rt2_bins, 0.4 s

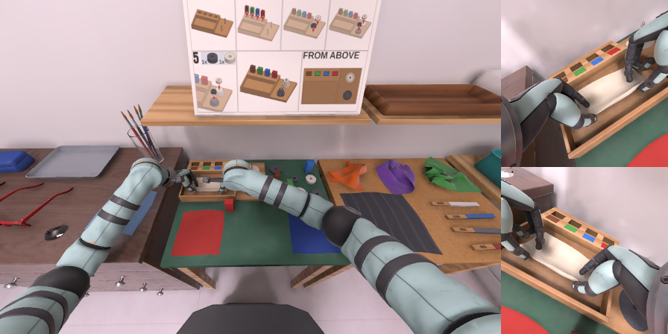R 549 112 32, -12 38 -92, 99 -3 -14, 8, tips 12 24 104, 13 54 105, 5 37 62. L 551 214 32, -14 -37 -92, -99 3 14, 7, tips 13 -25 104, 13 -54 105, 5 -36 63. Base. Head 0 37. Camera 179 1 568, 67 0 -75, 0 -100 0

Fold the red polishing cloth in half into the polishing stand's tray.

0 124 128 143 128 126 128 230 128 128 128 128 128 128 128 128 128 124 127 143 128 126 128 230 128 128 128 128 128 128 128 128 128 128 128 128 128 128
